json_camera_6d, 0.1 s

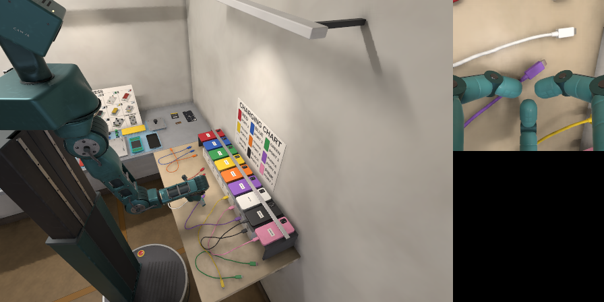R -141 246 1192, 18 40 90, 98 -14 -14, 16, tips 0 -16 137, 14 8 137, -14 8 137. Base. Camera 1016, 3 -74 -67
{"arm": {"position": [-0.141, 0.246, 1.192], "rotation": [-0.074, -0.907, 0.415, 0.980, -0.143, -0.136], "gripper": 0.016, "thumb": [0.000, -0.016, 0.137], "index": [0.014, 0.008, 0.137], "middle": [-0.014, 0.008, 0.137]}, "base": [0.000, 0.000, 0.000]}

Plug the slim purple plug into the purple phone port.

{"arm": {"position": [-0.140, 0.248, 1.194], "rotation": [-0.123, -0.905, 0.406, 0.977, -0.182, -0.109], "gripper": 0.016, "thumb": [0.000, -0.017, 0.136], "index": [0.014, 0.008, 0.136], "middle": [-0.015, 0.009, 0.136]}, "base": [0.000, 0.000, 0.000]}
